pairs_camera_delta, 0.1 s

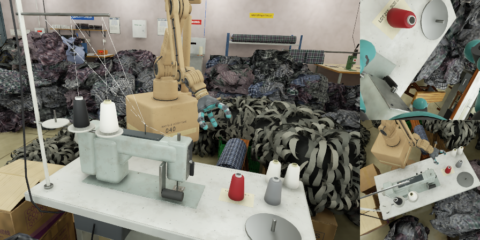R 157 5 1132, 43 88 -17, -5 -16 -98, 106, tips 0 -63 120, 55 32 120, -55 32 120. Camera 1458, 3 -94 -33

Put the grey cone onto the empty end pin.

position x=+47 y=+33 z=-7 rotation rx=+0.1 ry=-0.1 rz=-0.2 thumb thumb_x=+0 thumb_y=+0 thumb_z=+0 index index_x=+0 index_y=+0 index_z=+0 middle middle_x=+0 middle_y=+0 middle_z=+0
